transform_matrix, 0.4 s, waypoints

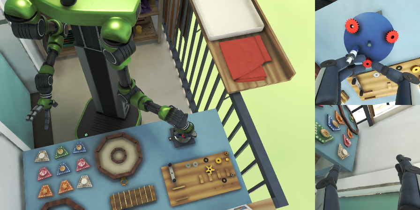R 391 -169 153, 99 7 -15, 16 -26 95, 126, tips 0 -75 146, 12 74 147, -12 74 147. L 225 610 103, 2 0 -100, -10 100 0, 10, tips 0 16 128, 12 -12 131, -12 -10 131. Base. Camera 851 584 1674, -44 -9 -89, -27 96 3
right matrix: -0.027 0.158 0.987 0.391 0.964 -0.256 0.067 -0.169 0.263 0.954 -0.145 0.153; gripper: 0.126; thumb: 0.000 -0.075 0.146; index: 0.012 0.074 0.147; middle: -0.012 0.074 0.147
left matrix: -0.995 -0.098 0.017 0.225 -0.098 0.995 0.002 0.610 -0.017 0.000 -1.000 0.103; gripper: 0.010; thumb: 0.000 0.016 0.128; index: 0.012 -0.012 0.131; middle: -0.012 -0.010 0.131
base: 0.000 0.000 0.000

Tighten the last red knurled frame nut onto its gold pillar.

right matrix: -0.027 0.159 0.987 0.392 0.964 -0.256 0.068 -0.169 0.264 0.953 -0.146 0.153
left matrix: -0.995 -0.095 0.017 0.224 -0.095 0.995 0.004 0.609 -0.017 0.002 -1.000 0.102; gripper: 0.019; thumb: 0.000 0.020 0.128; index: 0.012 -0.018 0.131; middle: -0.012 -0.017 0.131
